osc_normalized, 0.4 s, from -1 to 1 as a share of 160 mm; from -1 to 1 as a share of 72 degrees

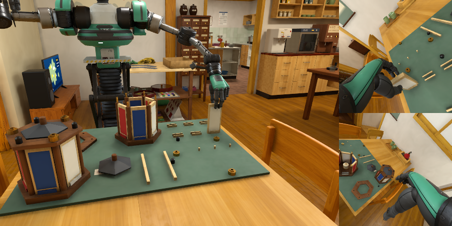R 444 -303 558, 0 1 -100, 94 35 1, 96, tips 15 -12 123, 21 106 124, 4 106 125, -13 107 122, -28 104 102. L 555 485 156, 0 0 -100, -100 0 0, 31, tips 15 -24 125, 24 -70 125, 6 -70 126, -10 -40 66, -21 -39 60. Base. Camera 1469 52 468, -92 21 -34, 23 97 0

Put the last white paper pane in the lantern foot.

[0.000, 0.000, 0.000, 0.000, 0.000, 0.000, -1.00, 0.000, 0.000, 0.000, 0.000, 0.000, 0.000, 0.000, 0.000, 0.000, 0.000, 0.000, 0.000, 0.000, 0.000, 0.000, 0.000, 0.000, 0.000, 0.000, 0.000, 0.000, 0.73, 0.001, -0.073, -0.006, -0.007, 0.047, -0.012, -0.013, 0.043, -0.019, 0.000, 0.000, 0.000, 0.000, 0.000, 0.000, 0.000, 0.000, 0.000]
